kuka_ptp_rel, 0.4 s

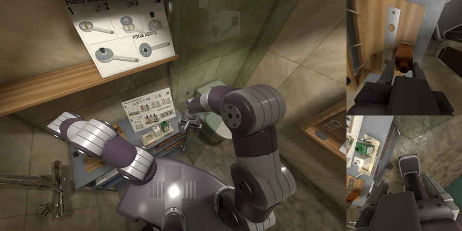R joints -40 25 10 109 0 37 40, 346 56 354, 0 0 -100, 0 -100 0, 94. L joints 87 42 50 63 0 25 -123, 85 602 139, 0 0 -100, -59 -81 0, 48. Torso joints 915. Base. Camera 9 30 960, 54 20 -82, 35 -94 0

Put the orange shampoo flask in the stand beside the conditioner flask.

R: PTP_REL {A1 -0.09, A2 0.11, A3 -0.04, A4 -0.14, A5 -0.04, A6 0.10, A7 0.12}
L: PTP_REL {A1 -0.06, A2 0.41, A3 -0.30, A4 -0.36, A5 -0.06, A6 0.40, A7 -0.36}
L: GRIP(8.1)
